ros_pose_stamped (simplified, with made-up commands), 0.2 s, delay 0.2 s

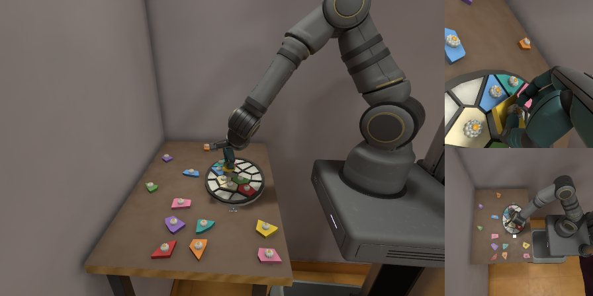R 430 -110 895, 1 0 -100, 30 -96 0, 6, tips 15 25 90, 16 50 92, 5 36 58. Base. Camera 383 513 1289, 9 -88 -47, -99 -10 -1
pose: {position: {x: 0.4298, y: -0.1100, z: 0.8948}, orientation: {x: 0.989, y: 0.150, z: 0.003, w: 0.001}}
gripper: {position: 0.0058}
thumb: {thumb_x: 0.0149, thumb_y: 0.0248, thumb_z: 0.0904}
index: {index_x: 0.0156, index_y: 0.0502, index_z: 0.0923}
middle: {middle_x: 0.0051, middle_y: 0.0362, middle_z: 0.0577}
base: {forward: 0.0000, left: 0.0000, turn_left: 0.000}

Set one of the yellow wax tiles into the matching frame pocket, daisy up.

pose: {position: {x: 0.4241, y: -0.1136, z: 0.8814}, orientation: {x: 0.992, y: 0.124, z: 0.001, w: 0.000}}
gripper: {position: 0.0032}
thumb: {thumb_x: 0.0151, thumb_y: 0.0260, thumb_z: 0.0897}
index: {index_x: 0.0160, index_y: 0.0471, index_z: 0.0910}
middle: {middle_x: 0.0051, middle_y: 0.0362, middle_z: 0.0576}
base: {forward: 0.0001, left: -0.0002, turn_left: 0.000}
